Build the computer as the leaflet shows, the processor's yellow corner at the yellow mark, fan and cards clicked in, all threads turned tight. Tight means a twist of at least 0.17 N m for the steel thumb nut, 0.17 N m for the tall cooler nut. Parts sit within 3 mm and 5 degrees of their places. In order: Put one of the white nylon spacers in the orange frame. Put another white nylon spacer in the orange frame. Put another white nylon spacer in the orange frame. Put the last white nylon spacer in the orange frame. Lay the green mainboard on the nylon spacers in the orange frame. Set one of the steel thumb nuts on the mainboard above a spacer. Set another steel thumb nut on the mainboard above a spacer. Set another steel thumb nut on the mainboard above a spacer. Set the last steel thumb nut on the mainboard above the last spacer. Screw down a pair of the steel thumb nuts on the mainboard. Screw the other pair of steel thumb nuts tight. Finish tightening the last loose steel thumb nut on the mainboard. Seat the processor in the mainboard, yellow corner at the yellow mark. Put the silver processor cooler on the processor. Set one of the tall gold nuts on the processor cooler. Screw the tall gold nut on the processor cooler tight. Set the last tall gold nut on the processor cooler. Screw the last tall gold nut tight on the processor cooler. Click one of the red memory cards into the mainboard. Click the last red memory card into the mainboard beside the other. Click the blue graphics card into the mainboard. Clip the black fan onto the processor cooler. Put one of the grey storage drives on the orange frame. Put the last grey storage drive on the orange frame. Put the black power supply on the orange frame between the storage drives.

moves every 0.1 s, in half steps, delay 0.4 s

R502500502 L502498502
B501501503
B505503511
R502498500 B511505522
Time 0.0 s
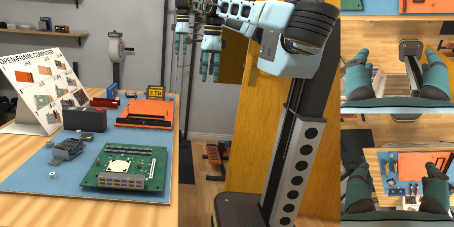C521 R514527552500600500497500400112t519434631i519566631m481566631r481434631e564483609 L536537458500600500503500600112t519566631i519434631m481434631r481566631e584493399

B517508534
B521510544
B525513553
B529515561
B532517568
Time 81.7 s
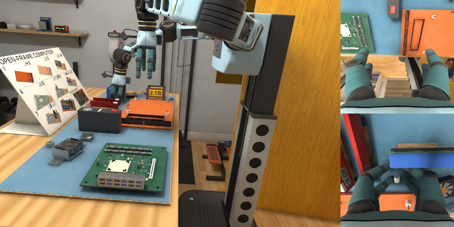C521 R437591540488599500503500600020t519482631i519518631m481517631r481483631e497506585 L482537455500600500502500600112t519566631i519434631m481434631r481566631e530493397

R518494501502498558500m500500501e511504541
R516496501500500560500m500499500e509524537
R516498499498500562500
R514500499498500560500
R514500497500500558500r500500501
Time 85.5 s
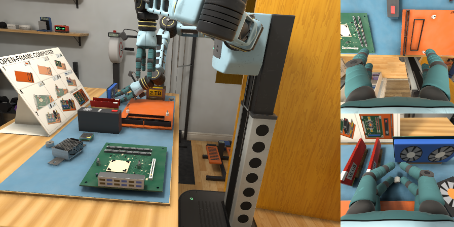C521 R440589539415553501501500600006t519489631i519512631m481514632r481485632e497500586 L482537455500600500502500600112t519566631i519434631m481434631r481566631e530493397

Rr500507499
Rt500499500m500495499r500508498
Rm500494499
Rm500494498r500509497
Rr500510497
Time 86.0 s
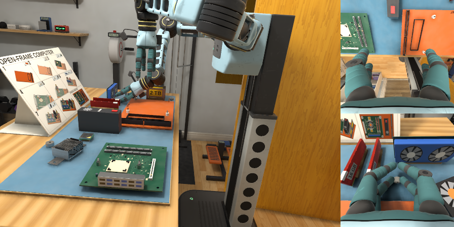C521 R440589539415553501501501600002t519491631i519509631m481512632r481486632e497500586 L482537455500600500502500600112t519566631i519434631m481434631r481566631e530493397

R498504504502500498500m500493498r500511497
R494502504501502486500m500493497r500512496e503492510
R492498507502502474500e504490522
R490498507501502458500m500492497r500512495e506490534 Le498504500
R488498507502502448500m500491497r500513495e509492537
R488500505500500440500e508498532
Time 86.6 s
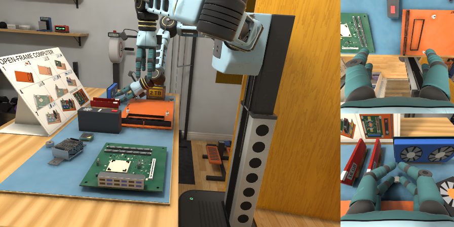C521 R440589539415553501501500600003t519490631i519510631m481512632r481487632e497500586 L482537455500600500502500600112t519566631i519434631m481434631r481566631e530493397

R488500503498500436500m500490496r500513495e503510516
R488502501497500432500m500489496e500516500
R488504499495500432500m500488495r500513495
R490506499495500434500
R492506497496498438500m500487494
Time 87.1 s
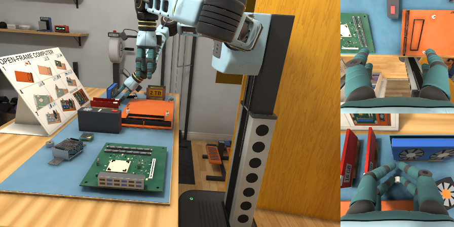C521 R438589540438579503503498600003t519490631i519509631m481513632r481489632e498498592 L482537455500600500502500600112t519566631i519434631m481434631r481566631e530493397

R496508498496498444500m500486494r500514494
R498508498497498454500
R502506498496500470500m500485494
R504506498
Rm500484493r500515494
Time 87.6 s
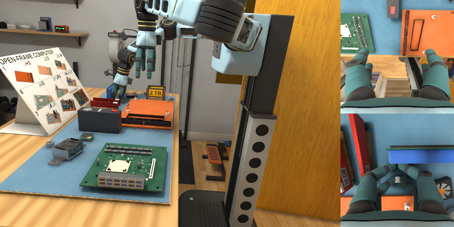C521 R436591540481598502502498600003t519490631i519509631m481513632r481489632e497503588 L482537455500600500502500600112t519566631i519434631m481434631r481566631e530494397

Rt500494500i500506500m500490494r500508494
R502502502500500500500t500490500i500510500m500495494r500503495
Rm500496494r500502495
Rm500497496r500501497
Ri500504500m500498498r500500498
